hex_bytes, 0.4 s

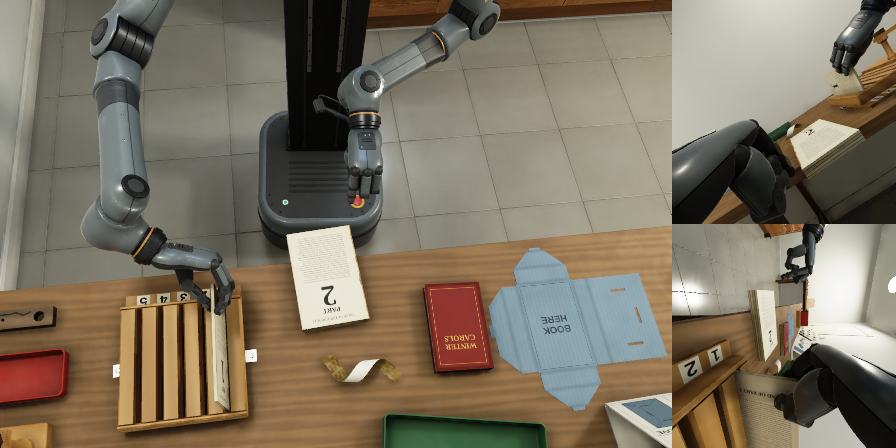R -163 995 296, 29 65 -70, 94 -7 33, 0, tips 17 42 122, 25 58 124, 6 57 124, -13 55 122. L 93 1053 540, -4 86 -51, -12 50 86, 0, tips 23 -44 81, 23 -47 124, 6 -44 75, -13 -40 67. Base. Camera 1975, 5 91 41, 100 -5 0

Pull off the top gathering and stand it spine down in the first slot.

8027E47F8800800800FB27D567D8CE8199388968008668287F486E8237BF73F8AE7FA8877AEFFF800800800800800800800800800800800800800800800
